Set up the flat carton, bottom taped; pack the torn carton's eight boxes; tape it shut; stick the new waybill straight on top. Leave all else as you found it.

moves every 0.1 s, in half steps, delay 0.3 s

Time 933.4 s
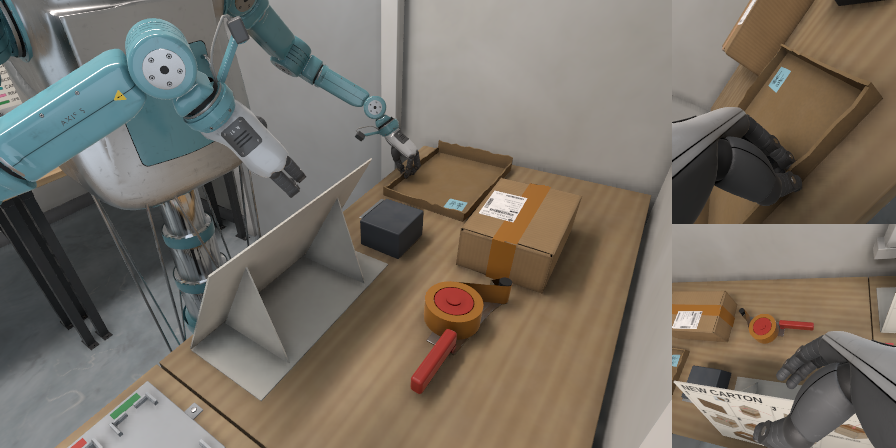C535 R474568393511561579557561445053t515513625i521580625m504581625e387549352 L544656539510599512423500564000t515461624i522449626m504448625e462569562

L473500465500498500500
L486500483
hold
L500500500
hold
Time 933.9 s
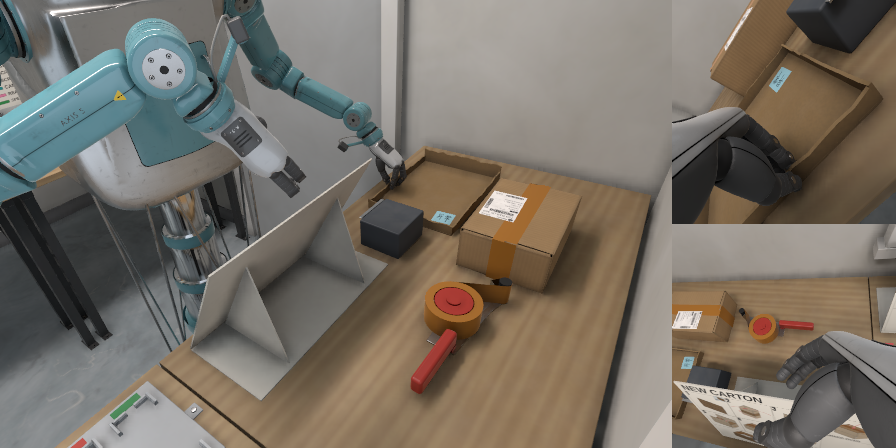C535 R474568393511561579557561445053t515513625i521580625m504581625e387549352 L531656523510599512421500561000t515461624i522449626m504448625e448576558

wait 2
Lt502482493i498512495m500505498
Lt499500500i500501500m500501500
Lt500501500i500499500m500499500
Lt500501500i501499500m500498500
Lt500501499i501495500m500498499
Lt500501499i500495500m500497500
Lt500507499i501486499m500492500
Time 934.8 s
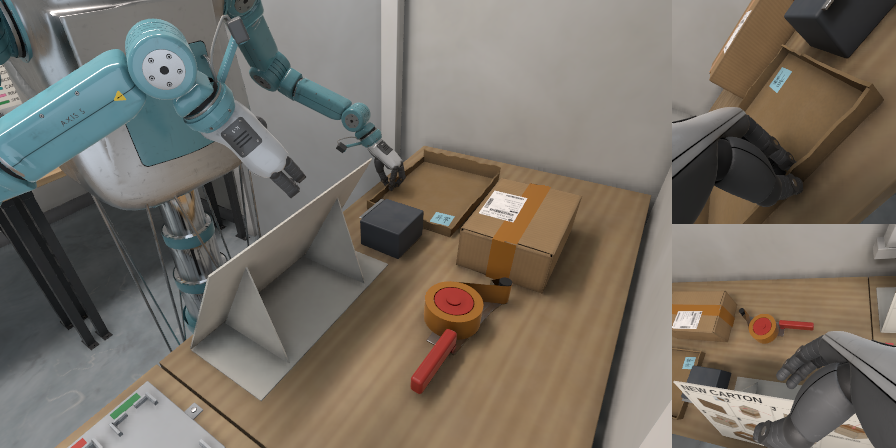C535 R474568393511561579557561445053t515513625i521580625m504581625e387549352 L530656522510599512421500561001t515464625i521448626m504447625e448577557

Lt500514500i500480498m500486501
Lt500512500i500482498m500487500
Lt500506500i499491499
hold
Lt500499500i500502500
